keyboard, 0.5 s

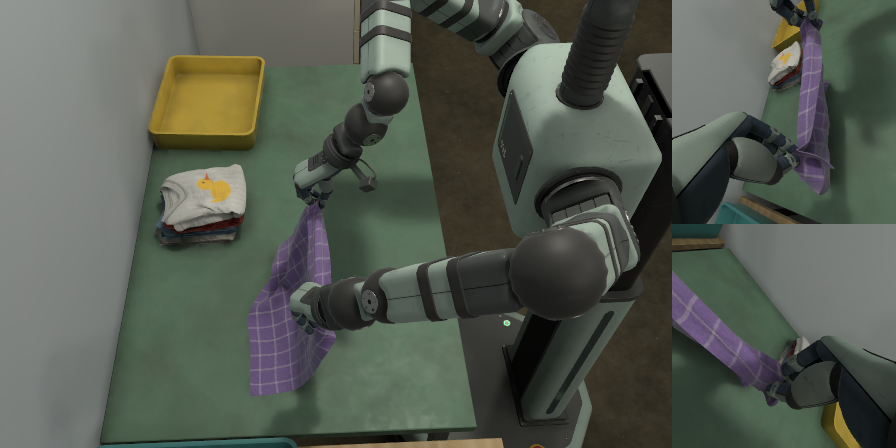R -42 921 772, 6 100 1, -100 6 -3, 0, tips 12 32 105, 18 42 105, 4 41 106, -10 38 102. L -32 923 532, 6 100 1, 73 -4 -68, 0, tips 14 -37 103, 19 -47 106, 4 -44 104, -10 -39 102. Base. Camera 1920, -1 79 62, 100 1 0

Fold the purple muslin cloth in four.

R> a37 r27 j3 L> a37 r28 s2 j4
